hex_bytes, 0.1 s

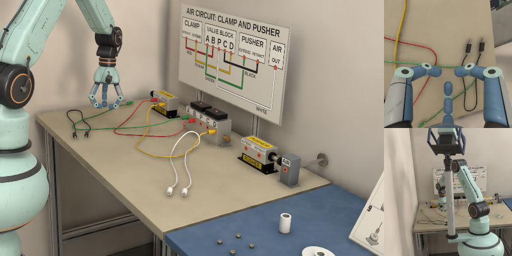R -282 582 1781, -4 99 -14, -96 0 29, 28, tips 0 -22 133, 19 11 133, -19 11 133. Base. Camera 671, 2 34 94, 100 -4 0

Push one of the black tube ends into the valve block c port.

80D8328117FA868734CD1800800800800800800800800800800800800
